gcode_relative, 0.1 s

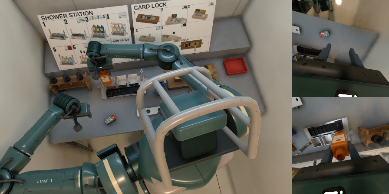R 524 100 179, 0 1 -100, 32 95 1, 44. L 353 277 203, 0 -1 -100, 32 95 -1, 58. Base. Camera 14 126 1089, 31 -16 -94, -46 -89 0

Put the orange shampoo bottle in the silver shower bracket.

T1 G91 G1 X0.0 Y0.0 Z0.0 A0.0 B0.0 C0.0 S30.0
